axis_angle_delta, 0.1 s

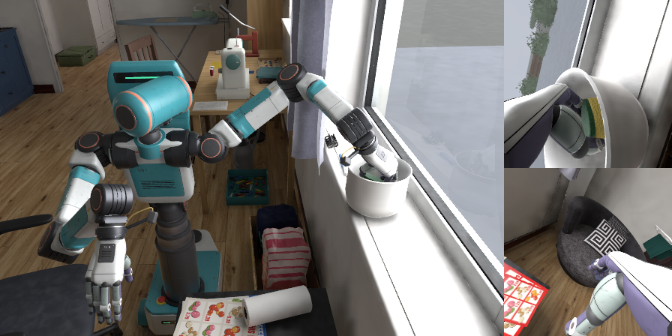R 624 29 15, 0 0 -100, 100 0 0, 93, tips 15 -10 122, 21 103 119, 4 105 123, -13 105 119, -28 101 98. L 283 687 81, -42 2 -91, -39 -91 16, 42, tips 17 -13 123, 21 -70 124, 4 -70 124, -13 -62 120, -28 -62 108. Camera 1217 327 688, -86 0 -50, 1 100 -2

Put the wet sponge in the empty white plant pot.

right position: -0.2 -0.1 0.1; rotation: 0.16 -0.92 0.35 0.1
left position: -0.1 0.0 -2.4; rotation: 0.17 -0.93 0.33 0.1; gripper: 2.7; thumb: -0.1 -1.1 -0.1; index: 0.0 0.6 -0.1; middle: 0.0 0.6 -0.2; ring: 0.0 0.2 -0.1; little: 0.0 0.0 0.0
